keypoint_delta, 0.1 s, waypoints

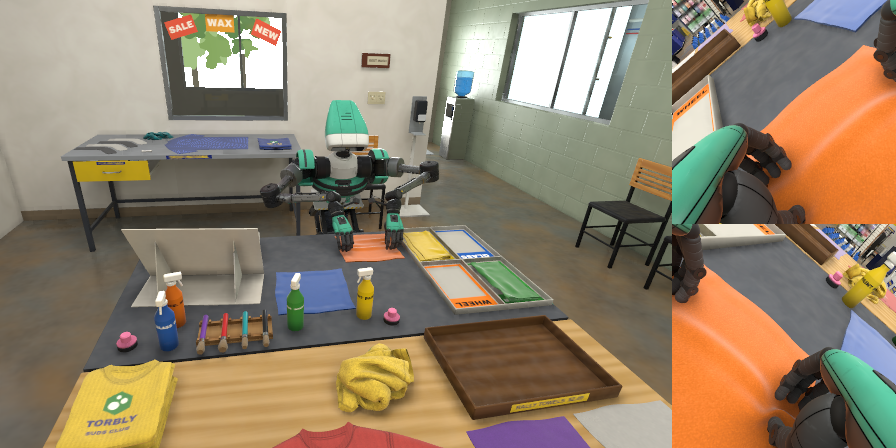R 77 791 1523, 7 100 -2, 35 -4 -94, 21, tips 16 33 122, 21 66 123, 4 72 124, -13 70 122, -27 72 109. L 260 790 1554, -7 100 -4, -5 3 100, 39, tips 15 -21 124, 21 -75 125, 4 -75 125, -13 -73 122, -28 -75 110. Base. Camera 806, 2 41 91, 100 -4 0

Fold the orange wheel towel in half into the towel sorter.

R500504499498501504502501495t499496502i500500501m500497500r500493500l500494500 L500506500502499489501500513t501493499i499505499m500503499r500504500l501505500 B500500500
